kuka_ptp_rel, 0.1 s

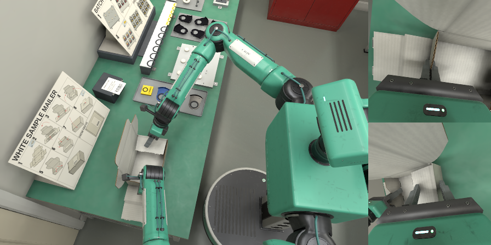R joints 88 47 -107 110 63 -46 82, 613 -149 71, 41 33 -85, -5 -92 -39, 53. L joints 86 22 -109 97 65 -67 81, 612 47 17, 31 -1 -95, -5 -100 0, 3. Torso joints 615. Base. Camera 425 306 1143, 3 -47 -88, -99 -11 2

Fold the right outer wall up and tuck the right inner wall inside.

R: PTP_REL {A1 -0.48, A2 -1.38, A3 -0.32, A4 0.53, A5 -5.31, A6 -3.36, A7 3.79}
R: GRIP(42.5)
L: GRIP(0.0)
